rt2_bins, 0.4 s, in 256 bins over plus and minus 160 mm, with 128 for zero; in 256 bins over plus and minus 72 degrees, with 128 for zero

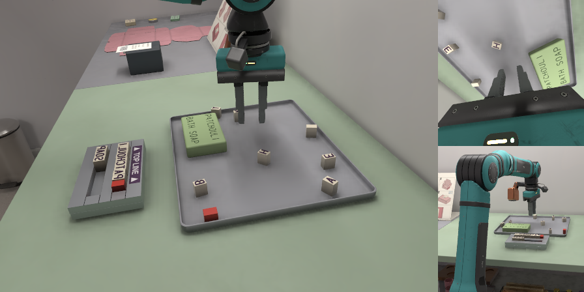R 767 80 75, -1 0 -100, -100 0 1, 26. Camera 769 -464 349, -10 85 -52, 99 7 -8

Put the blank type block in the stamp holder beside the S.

0 191 148 116 127 128 121 195
